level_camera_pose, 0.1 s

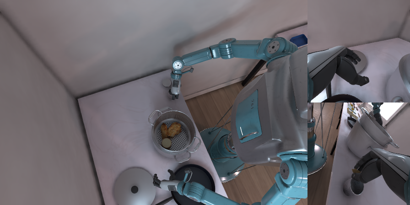R 138 1304 560, 6 100 -4, -20 -3 -98, 14, tips 15 30 124, 21 60 126, 4 60 126. L 45 1250 85, -22 78 58, 93 0 35, 59, tips 15 -10 124, 21 -84 125, 4 -84 125. Base. Camera 1380, 0 93 36, 100 0 0
R534826390506600496480497402014t500500500i500500500m500500500 L511812271478578558593500535059t500500500i500500500m500500500 B500500500

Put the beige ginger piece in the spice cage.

R531822397501600499480500402000t501512497i500494498m500496498 Lm500501500
